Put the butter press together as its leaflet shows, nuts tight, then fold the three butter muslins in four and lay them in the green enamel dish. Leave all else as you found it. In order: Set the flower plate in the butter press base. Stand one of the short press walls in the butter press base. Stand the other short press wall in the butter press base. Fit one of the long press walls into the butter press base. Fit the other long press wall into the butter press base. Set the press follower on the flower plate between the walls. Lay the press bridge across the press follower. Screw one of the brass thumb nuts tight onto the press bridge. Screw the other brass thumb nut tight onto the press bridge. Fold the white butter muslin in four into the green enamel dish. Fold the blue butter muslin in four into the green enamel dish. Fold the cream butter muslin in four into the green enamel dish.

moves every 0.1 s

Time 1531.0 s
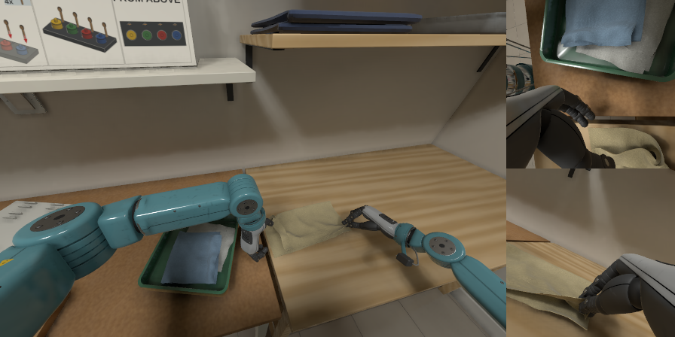C538 R581626335454583531480456588000t515545625i522552626m503546625e616590229 L508615318553571547535431564064t515492624i521413625m504414625e429562285 E488538

L497493499498491504500
L498493499498490504500
L498492500497490505500
L498491500497489505500
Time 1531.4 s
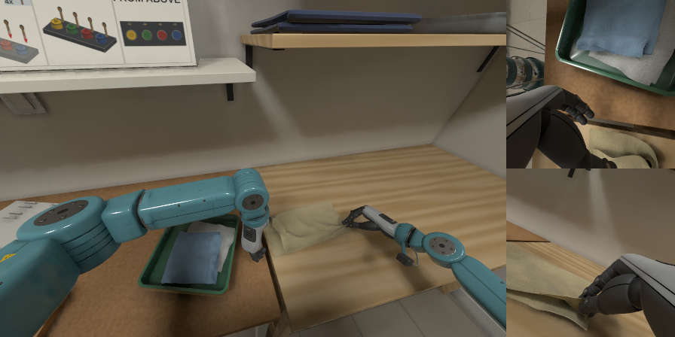C538 R581626335454583531480456588000t515545625i522552626m503546625e616590229 L507612317541575551530436570070t515496624i521411625m504411625e432559286 E488538

L497491500497488505500
L498492500497487506500
L499493500497486506500
L499494500496486506500
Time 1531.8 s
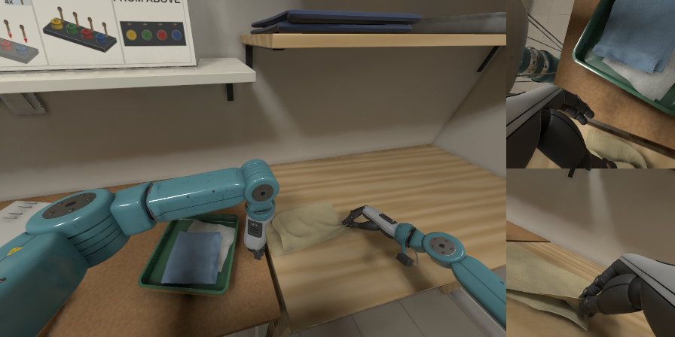C538 R581626335454583531480456588000t515545625i522552626m503546625e616590229 L505609317525580554521441578070t515496624i521411625m504411625e436556287 E488538

L499495501496486507500
L500496501497486506500
L501498501497486505500e513490502
L501499502497485502500e509488502
